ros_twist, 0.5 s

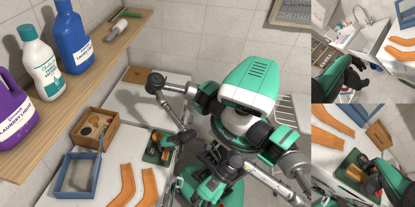R 363 -193 37, -12 -9 -99, 58 -82 0, 31, tips 15 23 124, 24 70 125, 7 70 125, -10 41 58, -21 41 53. L 491 135 223, 10 -1 -100, -100 -1 -10, 29, tips 15 -25 125, 23 -69 125, 6 -69 125, -10 -40 67, -21 -39 59. Base. Camera 819 273 1043, -45 -56 -70, -78 63 0

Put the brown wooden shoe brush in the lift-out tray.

right_twist: {linear: {x: 0.083, y: -0.111, z: 0.155}, angular: {x: 0.00, y: 0.00, z: 0.02}}
right_gripper: {position: 0.017}
right_thumb: {thumb_x: 0.000, thumb_y: 0.000, thumb_z: 0.000}
right_index: {index_x: 0.000, index_y: 0.000, index_z: 0.000}
right_middle: {middle_x: 0.000, middle_y: 0.000, middle_z: 0.000}
right_ring: {ring_x: -0.002, ring_y: 0.002, ring_z: -0.002}
right_little: {little_x: 0.000, little_y: 0.000, little_z: 0.000}
left_twist: {linear: {x: 0.000, y: 0.000, z: 0.000}, angular: {x: 0.00, y: 0.00, z: 0.00}}
left_gripper: {position: 0.029}
left_thumb: {thumb_x: 0.000, thumb_y: 0.000, thumb_z: 0.000}
left_index: {index_x: 0.000, index_y: 0.000, index_z: 0.000}
left_middle: {middle_x: 0.000, middle_y: 0.000, middle_z: 0.000}
left_ring: {ring_x: 0.000, ring_y: 0.000, ring_z: 0.000}
left_little: {little_x: 0.000, little_y: 0.000, little_z: 0.000}
cmd_vel: {linear: {x: 0.000, y: 0.000}, angular: {z: 0.000}}
